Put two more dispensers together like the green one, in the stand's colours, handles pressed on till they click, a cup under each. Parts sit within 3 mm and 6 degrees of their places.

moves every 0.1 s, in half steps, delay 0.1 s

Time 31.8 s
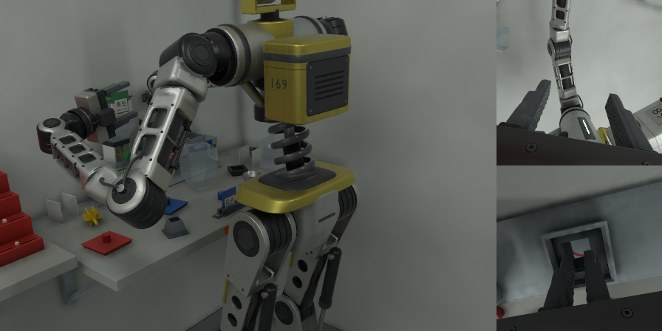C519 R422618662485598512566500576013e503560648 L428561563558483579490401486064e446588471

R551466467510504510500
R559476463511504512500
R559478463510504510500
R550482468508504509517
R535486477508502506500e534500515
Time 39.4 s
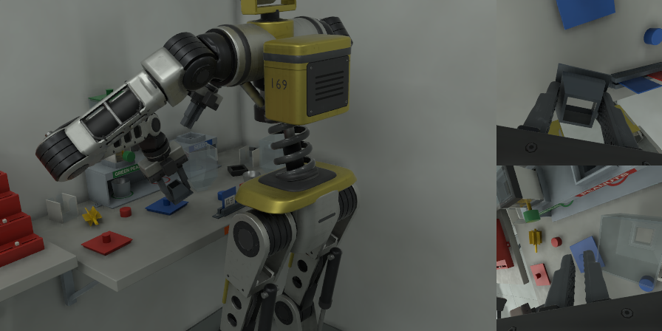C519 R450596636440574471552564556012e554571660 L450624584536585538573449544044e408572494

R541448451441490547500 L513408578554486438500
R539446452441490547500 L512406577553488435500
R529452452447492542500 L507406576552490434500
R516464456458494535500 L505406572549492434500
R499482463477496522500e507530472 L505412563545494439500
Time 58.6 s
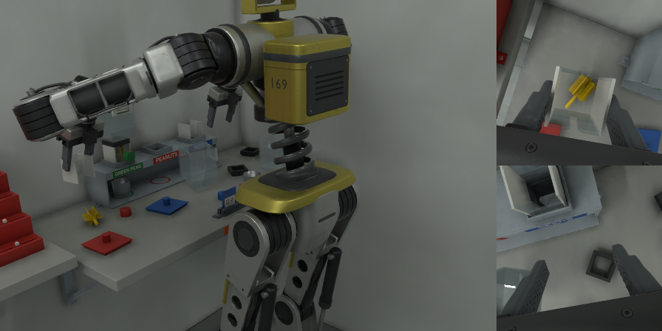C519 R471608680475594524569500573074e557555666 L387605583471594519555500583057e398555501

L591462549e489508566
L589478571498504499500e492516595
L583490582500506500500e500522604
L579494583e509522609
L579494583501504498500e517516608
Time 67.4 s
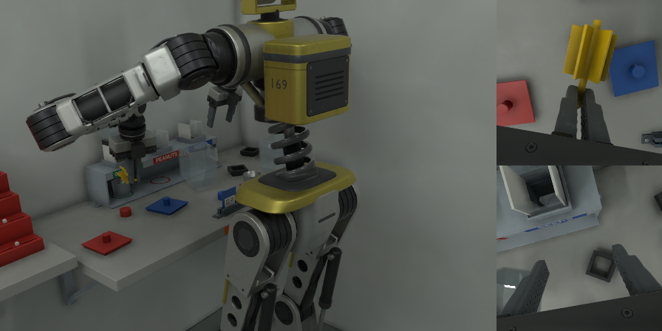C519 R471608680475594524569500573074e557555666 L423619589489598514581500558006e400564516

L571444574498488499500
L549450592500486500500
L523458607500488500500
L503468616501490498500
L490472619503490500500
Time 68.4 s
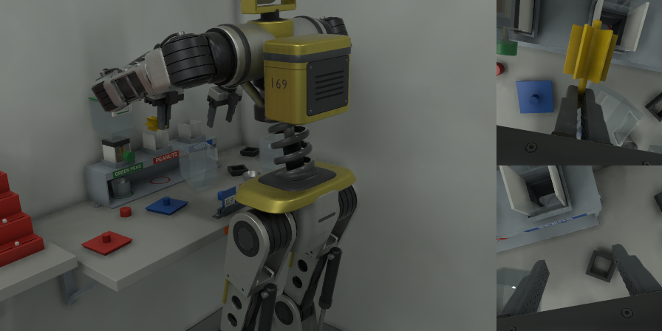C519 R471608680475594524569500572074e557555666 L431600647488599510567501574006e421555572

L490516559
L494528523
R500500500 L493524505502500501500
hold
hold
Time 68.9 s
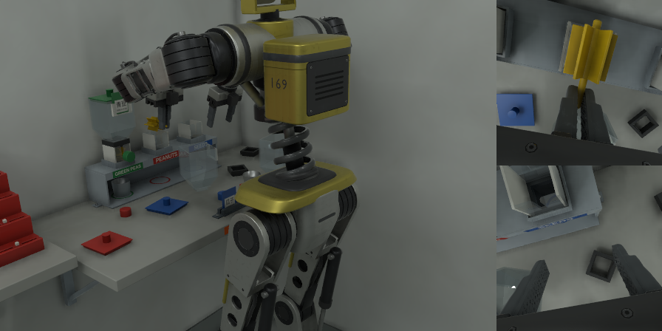C519 R471608680475594524569500573074e557555666 L429604655487599511565500576006e427554578

hold
L499504502502500501500
L499508502
L499514502502500501500e497500497
L498518499
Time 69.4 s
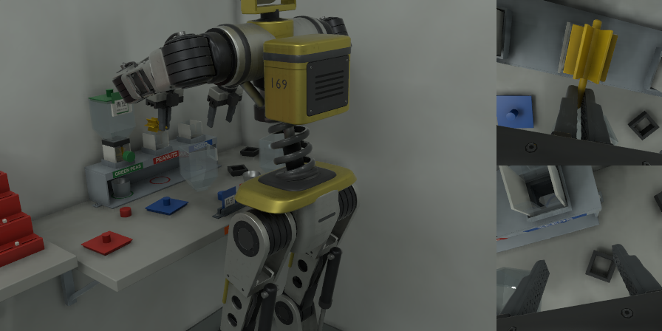C519 R471608680475594524569500573074e557555666 L429606656487598512565500576006e427555578

L498520499
L500522500
L500526500
L500528500
L502528501
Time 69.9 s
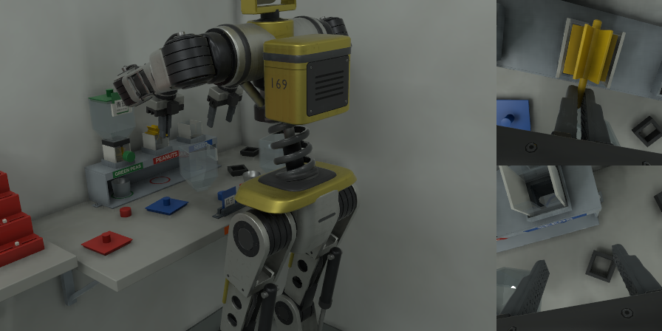C519 R471608680475594524569500573074e557555666 L429612655487598512565500576006e428557577

L502526501
L500524500
L500522500
L500512500
hold
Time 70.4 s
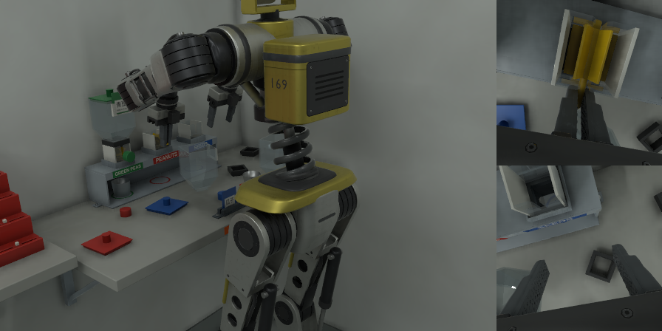C519 R471608680475594524569500573074e557555666 L429618656487598512565500576006e430560577

hold
R515504507498506496490 L498500499500500500518
R533510517495512491500 L500498500
R555518527490518484500 L503486500
R573524534487524479500 L505472494
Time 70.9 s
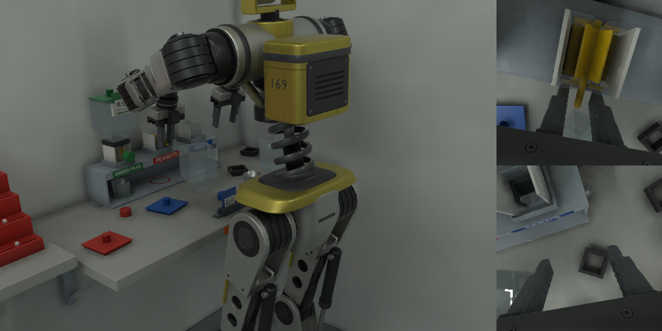C519 R478610683483596522575498567064e559555666 L429617655487598512566500576024e429560577

R589530543483532473500 L503466477
R598532547483536470500e513490500 L506470458502500501500
R603532548482538472500 L504498433503500505500
R603530548480538473500 L501530410505500507500
R601532547481538476500 L500546399505498507500e445538413
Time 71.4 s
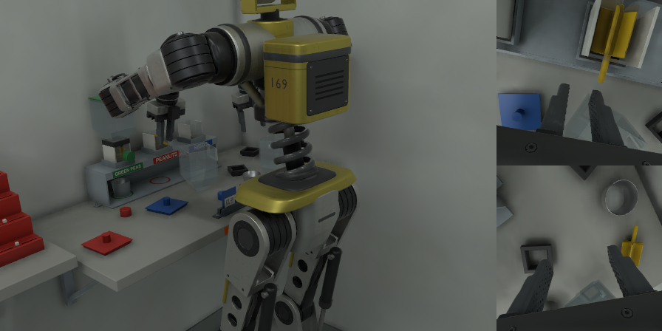C519 R505619696514599505591486540064e563554666 L430614641483597515565500576024e417564564

R595532545484538479500 L501548402503498505506
R581542533487530484500 L500542412505500504500
R562550520490522490500 L500536425505500504500
R536546509495512493500 L501528446
R517534501 L500518466500500503500
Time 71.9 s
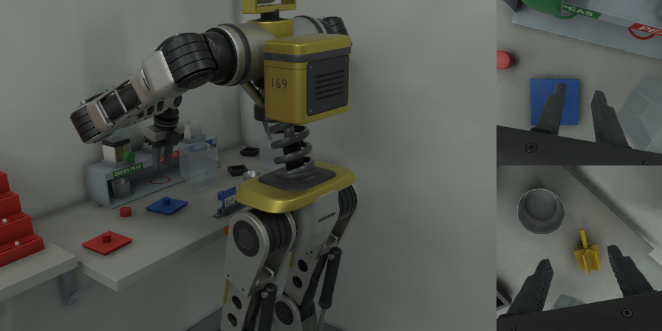C519 R524630704526596488596477518064e562557665 L431625619479596519565499576030e409571545

R506518499 L500508484
R503506500
L500500500
hold
R500502500500500500466
R504516498
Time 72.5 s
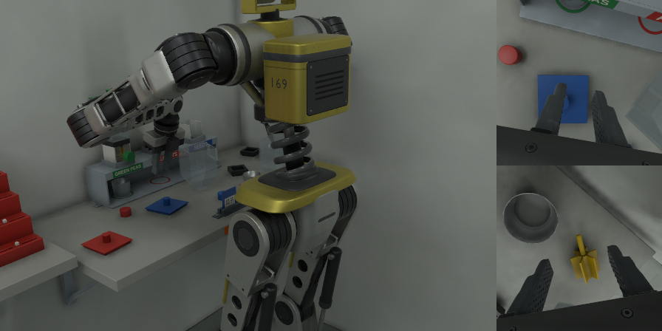C519 R525633704526596489595476518061e562558665 L431626617478596519565500576030e408572543

R508532496
R512548495
R516558493501498498500
R515550494
R509534495
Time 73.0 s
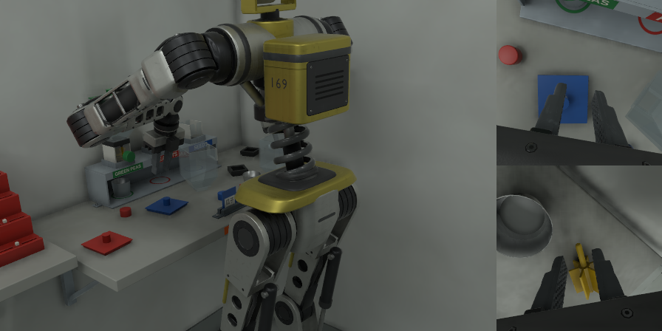C519 R528644703527596489595475519030e561563663 L431626617478596519565500576030e408572543

R504518498
hold
hold
R500498500500500500470
hold
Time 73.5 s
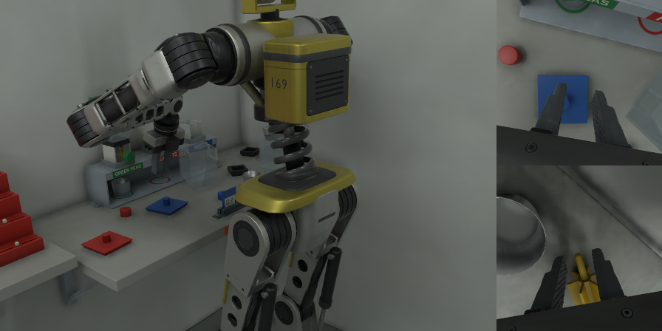C519 R529648702527596490595475519029e561564663 L431626617478596519565500576030e408572543

R500500500
hold
hold
hold
R500482500
R496462499499496502500
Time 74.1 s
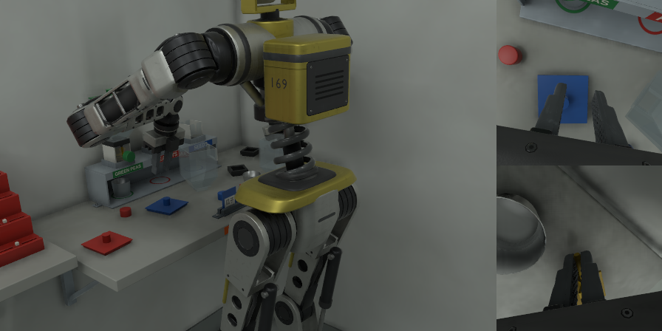C519 R529646702527596490595475519006e562563663 L431626617478596519565500576030e408572543

R483442496494478501500e510470510
R466432490489456501500
R452438486483434502500
R443450484482420500500
R437454485482416500500
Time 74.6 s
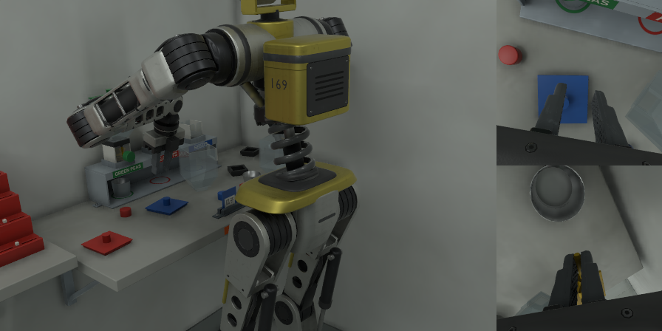C519 R519630700530595493575481563006e560557665 L431626617478596519565500576030e408572543

R437454485480416502500
R437454485482416503500
R435456485483414502500e462478508
R435456485486414501500
R435454485485414503500
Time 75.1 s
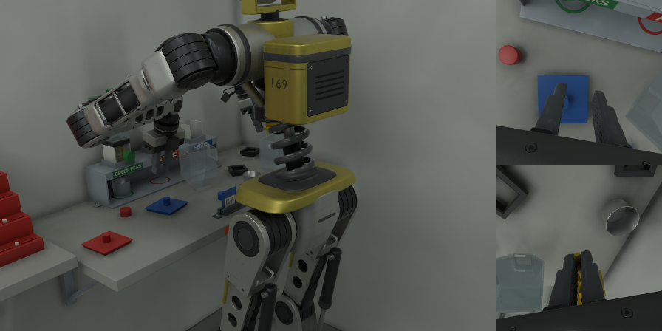C519 R501618695531595503505496600006e550552668 L430626617478596519565500576030e408572543

R436454486485414503500
R433454487487416503500
R433456484489414504500
R433456484489414504500
R433454487491414505500e469470503
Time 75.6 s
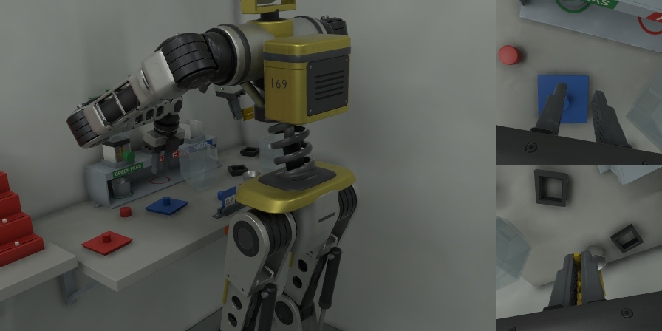C519 R483605691521597513430506571006e542548668 L431626617478596519565500576030e408572543

R432454485491414505500
R433454484492414504500
R432456482493412505500
R432456482493412505500
R434458482495414503500
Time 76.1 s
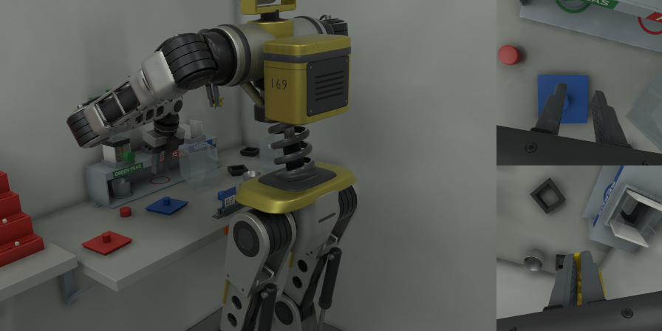C519 R464592686504599516400505495006e533541668 L431626617478596519565500576030e408572543

R443476484496414505500
R453504487498414506500
R475542492498424506500
R490568497497438503500e513524500
R498564499499462502500
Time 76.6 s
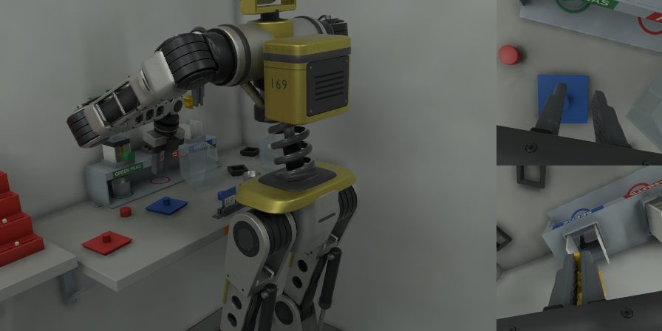C519 R454598683490599511429500429006e531544667 L431626617478596519565500576030e408572543

R500544500500484503500
R502522501
R502508501500500500500
R500500500
hold
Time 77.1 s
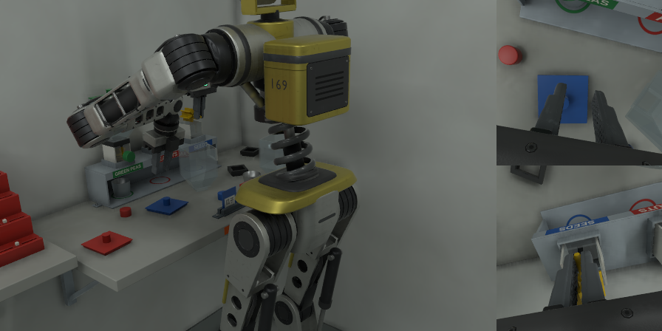C519 R454604684488599510435500424006e532546667 L430626617478596519565500576030e408572543

hold
R501502498
R503506497
R503512500
R502518501
R500522500
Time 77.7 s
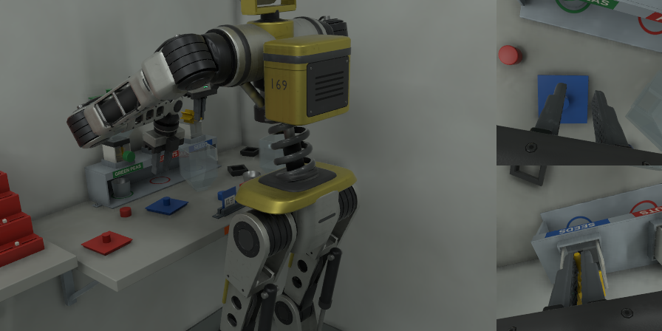C519 R454606683488599510434500424006e532547667 L431626617478596519565500576030e408572543

R498522499
R500524500
R500528500
R500528500
R500526500502498501500
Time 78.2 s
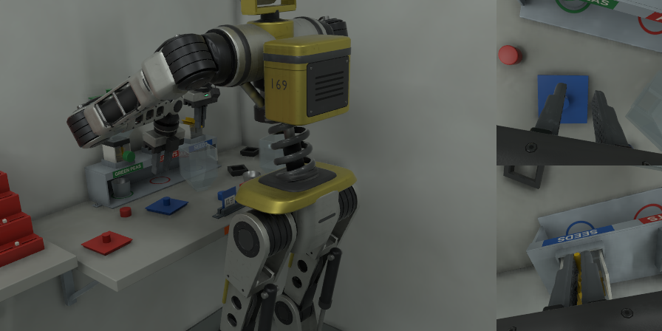C519 R454613683488599510434500425006e531551666 L431626617478596519565500576030e408572543

R500526500
R501522498500500500500
R498512499
hold
R500500500
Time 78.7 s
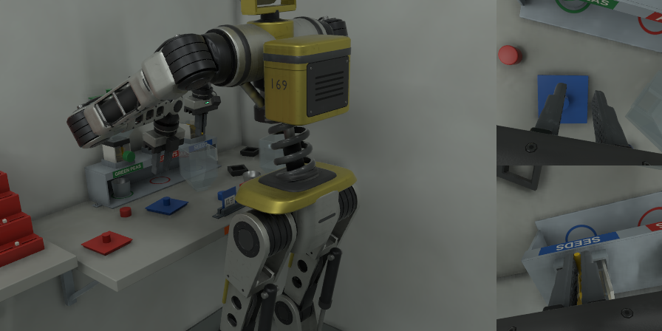C519 R454618683488599510435500424006e531553665 L431626617478596519565500576030e408572543

hold
R500500500500500500517
hold
hold
hold
R501498498
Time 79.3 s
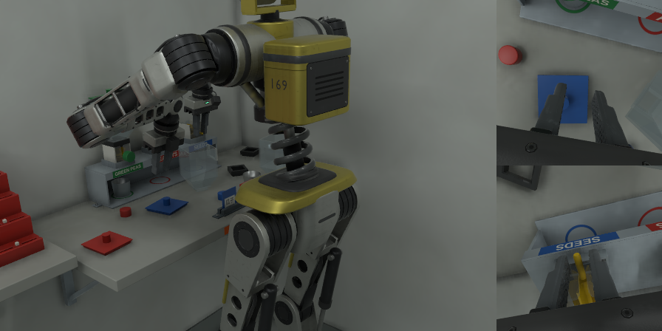C519 R454618683488599510435500424023e531553665 L431626617478596519565500576030e408572543

R503484497
R507468498498502499500
R530464499492514491500
R558470502481528482500
R586496506469544475500
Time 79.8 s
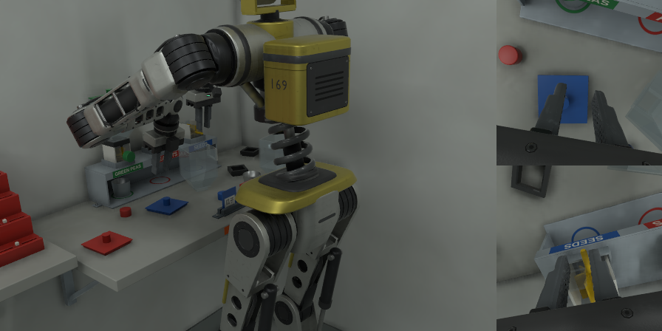C519 R461611683496600504427500432023e534550667 L430626617478596519565500576030e408572543

R600524507460558473500
R593550504458558476500
R574566501461550481540
R544580494473532488540e493534489
R515582489488516495540
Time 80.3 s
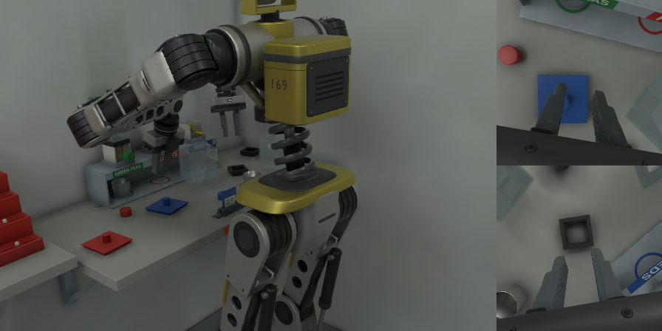C519 R482625684509594468404500472060e538557666 L431626617478596519565500576030e408572543

R503564487497504497522
R502542488500500500500
R501520493
hold
hold
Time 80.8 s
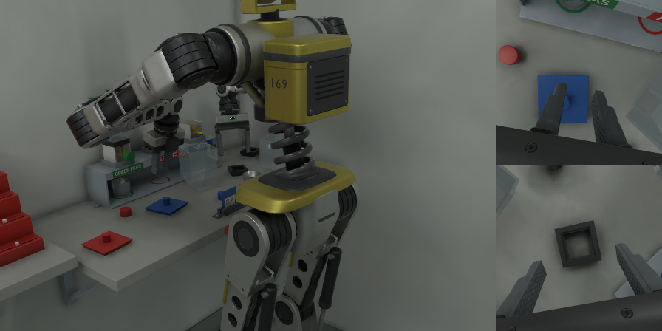C519 R483635681509594467403500474082e537561664 L431626617478596519565500576030e408572543

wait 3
R503514497
R505532491
R504546485
R504550483
R504544485
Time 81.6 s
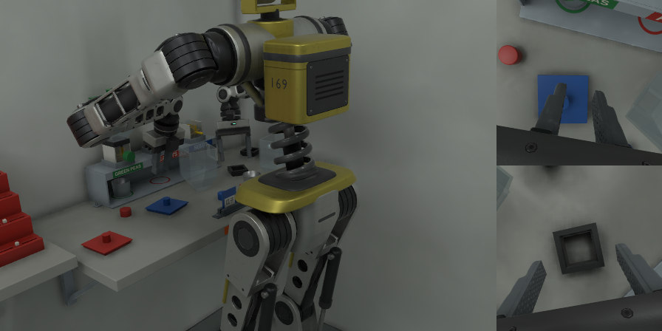C519 R484643679509594467403500474082e536565662 L431626617478596519565500576030e408572543

R503532490
R502516494
hold
hold
hold
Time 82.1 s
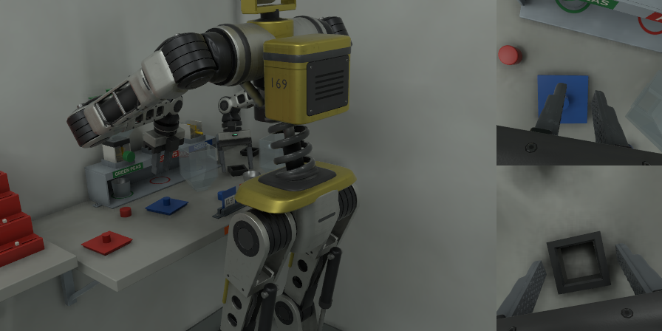C519 R484648677509594467403500474082e536568661 L431626617478596519565500576030e408572543

R499500502500502500470
hold
R500500500500500500500
hold
hold
R500500500500500500493
R500500500500500500504
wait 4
R500484500
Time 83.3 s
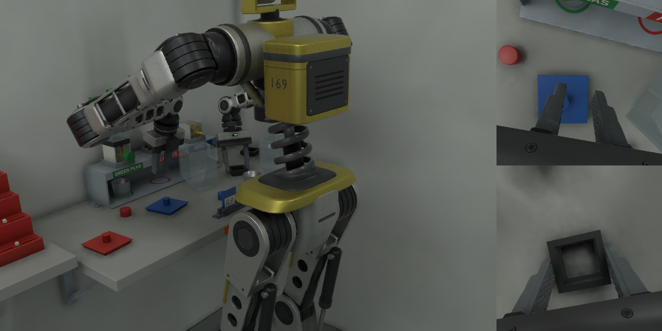C519 R484648677509594467403500475057e536568661 L431626617478596519565500576030e408572543

R498464499500502500500
R491442492500514500500e524470518
R481426485498530499500
R468416473498552499500
R455416463500572500500
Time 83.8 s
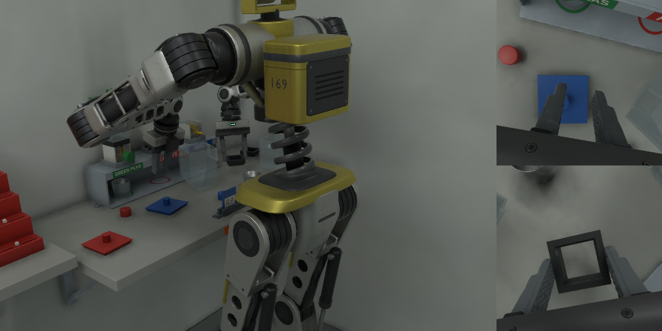C519 R481634674503594466400500491057e543561665 L431626617478596519565500576030e408572543

R451416459500580500500
R449416461499580502500e528472510
R448422465497580500500e519472508
R446428468498582499500e505476507
R439438476498582499500
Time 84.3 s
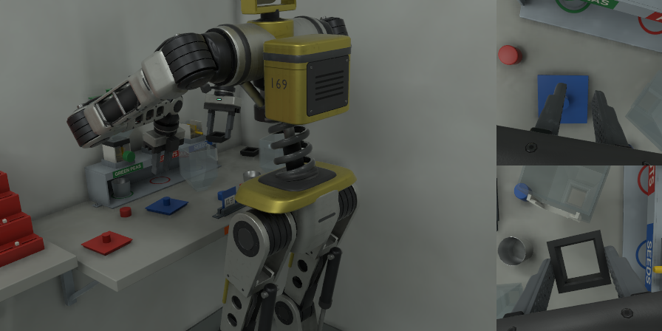C519 R468612664479594473421500562057e550554667 L431626617478596519565500576030e408572543

R432450482500582500500
R424462489500582500500
R419472495499582502500
R415482502499582502500
R411488507500582500500
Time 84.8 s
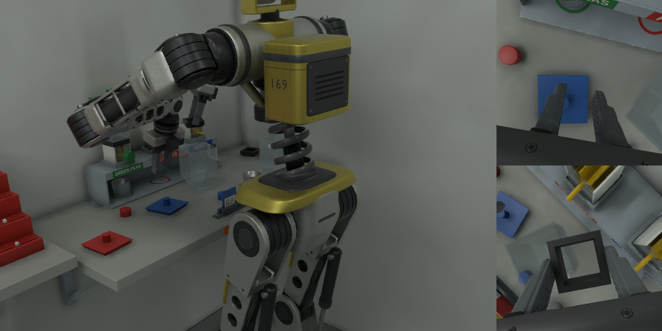C519 R447600661466594495487500599057e536552667 L431626617478596519565500576030e408572543

R410492509500582500500e401490475
R411496507500580500500e399488466
R421504508500572500500e405494458
R435516506500560500500e416500454
R462528505502538501500
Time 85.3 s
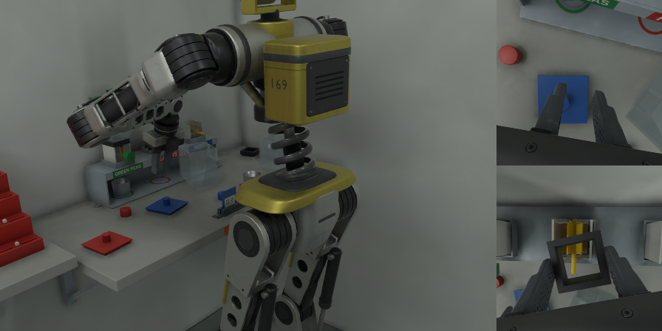C519 R424600662472594519556500583057e509550656 L430626617478596519565500576030e408572543

R487530503
R500522503499504502500
hold
hold
hold
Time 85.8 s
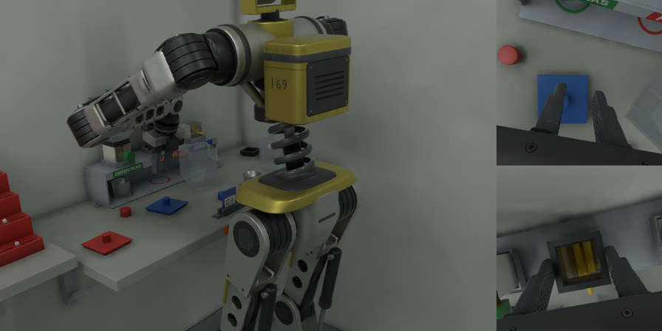C519 R420605663473594522566501575057e507552655 L431626617478596519565500576030e408572543

R501506498
R501512498501500498500
R501516498
R501514498
hold
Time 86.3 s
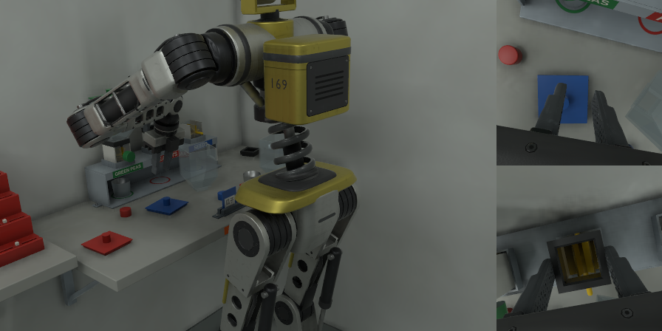C519 R421608663474594523566500575057e507553654 L431626617478596519565500576030e408572543

R500502500
hold
hold
R500502500500500500517
hold
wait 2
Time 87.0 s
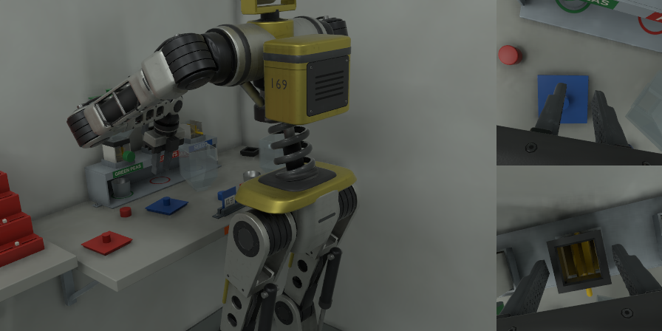C519 R421608663474594523566500575074e507554654 L430626617478596519565500576030e408572543

R503490500
R507476495
R521464497500504500500
R541460503500512500500
R567466519502526501500
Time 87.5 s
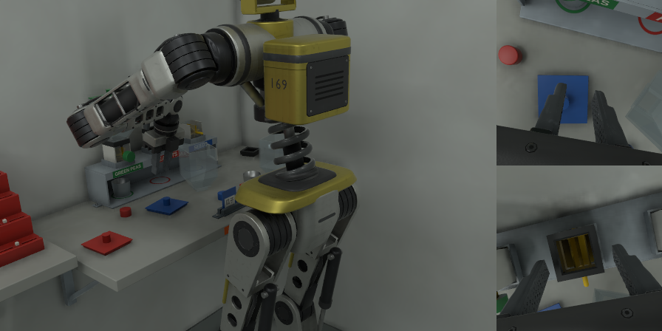C519 R426601662475594524569500573074e511551657 L430626617478596519565500576030e408572543

R590480535503538503500e570492537
R602490546505544504500e582494536
R607494549506546502500
R606500551504546501508
R603508557504548501500
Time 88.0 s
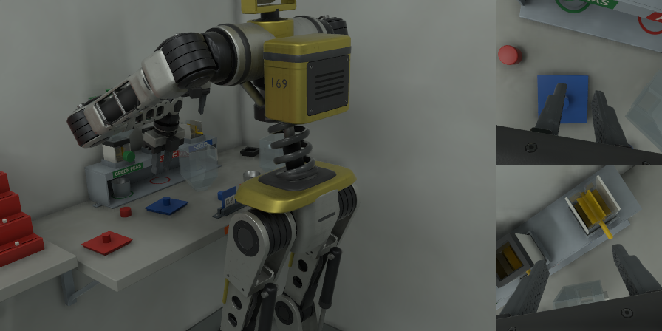C519 R453598674484592536592500540082e533551666 L431626617478596519565500576030e408572543

R597520565507548501500
R585534570506548499500e553506505
R573546575506546499500e540506502
R562556579506544499500
R556564580506540499500
